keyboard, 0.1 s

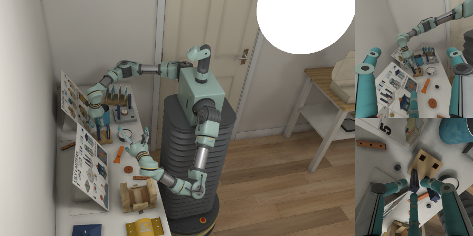R -368 1341 1450, 0 100 0, 96 0 29, 33, tips 0 -25 147, 21 12 146, -21 12 147. L -130 1124 1151, -42 7 90, 88 -22 43, 142, tips 0 82 147, 71 -41 147, -71 -41 147. Base. Camera 1491, 6 65 76, 100 -9 0

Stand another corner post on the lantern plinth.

R> d1 f17 w1 x1
